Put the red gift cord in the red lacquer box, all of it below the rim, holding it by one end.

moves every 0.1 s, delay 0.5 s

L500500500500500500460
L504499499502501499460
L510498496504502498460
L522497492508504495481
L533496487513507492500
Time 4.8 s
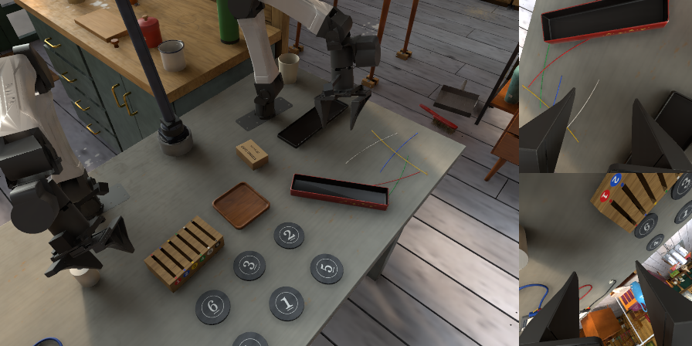C548 R426663338547581464588459522075 L550662436511590458415531543074

L542496484517509490500
L546498482519510490500
L548502480520510490500
L548505479520511490500
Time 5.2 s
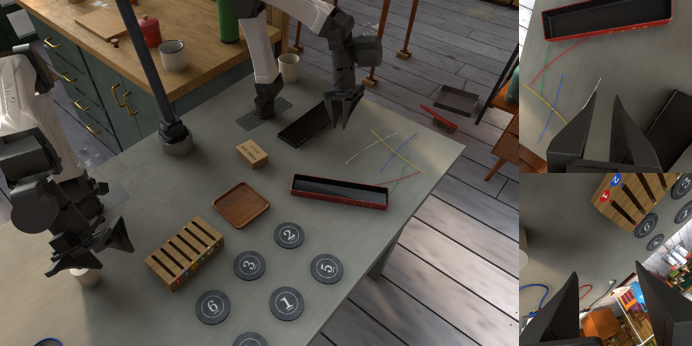C548 R426663338547581464588459522075 L553662435512591461416531546023

L547508479521511489500
L545511480521511489500
L542514482521511490500
L541517484521511490500
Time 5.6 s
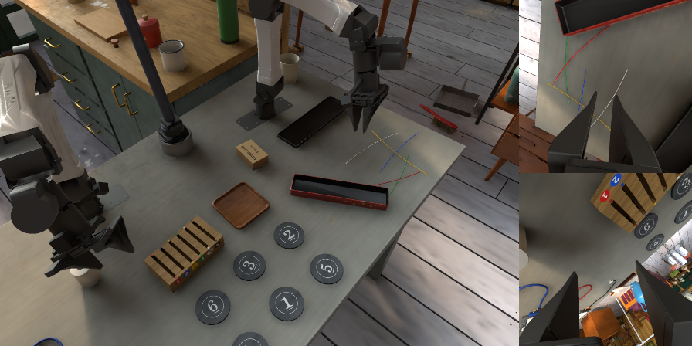C548 R426663338547581464588459522075 L568661429521595478425530560023

L538520486521510490500
L534523488521510490500
L529526491520510490500
L524528495520510490500
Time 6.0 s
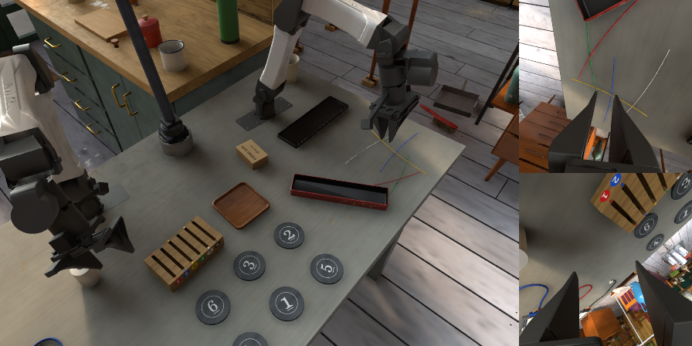C548 R426663338547581464588459522075 L584664423532595498437523574023

L519526497517509491500
L515521498514507493500
L510514498509505495500
L506508498
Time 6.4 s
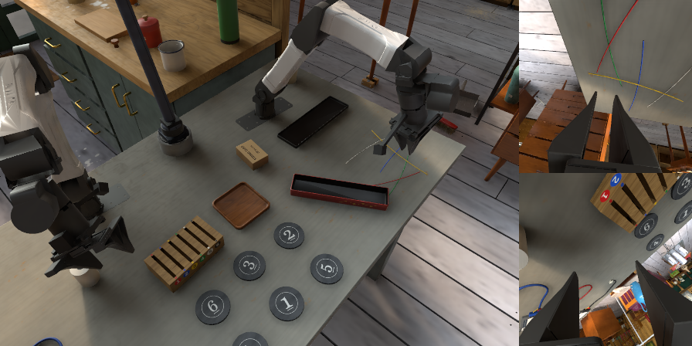C548 R426663338547581464588459522075 L596670419544588515448512585023

hold
hold
L502506498
L506511499500501501500
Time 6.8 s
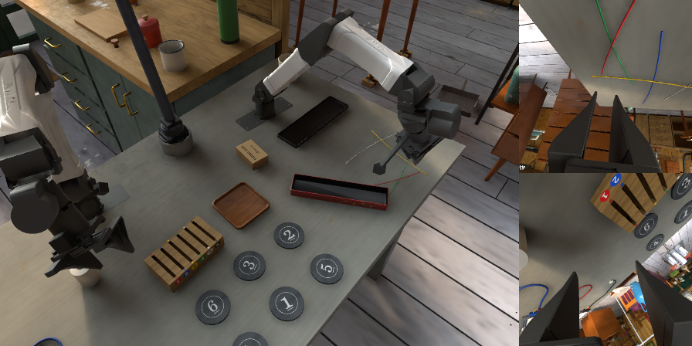C548 R426663338547581464588459522075 L601677419553581525456501590023

L510518500499500502500
L511525500497500505500
L513529502496499507500
L511527502
L508522501
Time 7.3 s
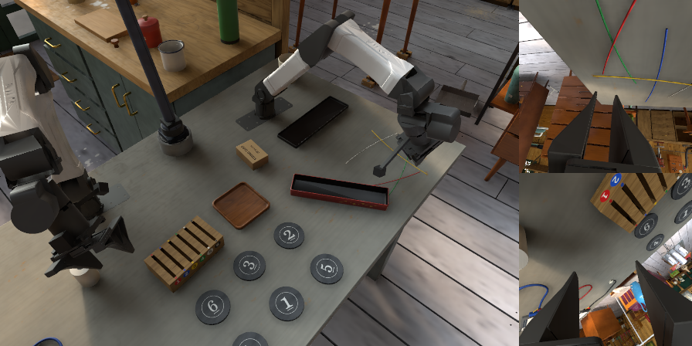C548 R426663338547581464588459522075 L602678419554580525457501590023

L505517499499500501500
L502516500
L499519501
L498520503
